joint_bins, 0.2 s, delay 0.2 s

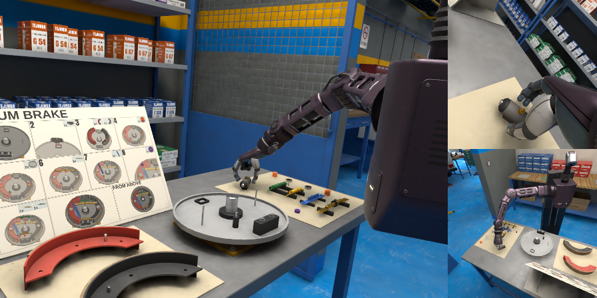R joints -54 104 8 69 160 -21 -57, 433 -563 35, 0 0 -100, 100 -3 0, 40, tips 13 13 105, 20 66 105, 5 66 105, -9 34 56, -18 33 50. Torso joints 674. Base. Camera 189 530 378, 28 -93 -22, -95 -30 8

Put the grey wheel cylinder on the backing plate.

147 131 112 132 125 126 133 126 128 128 128 128 128 128 128 128 128 128 128 128 128 128 128 118 128 128 128
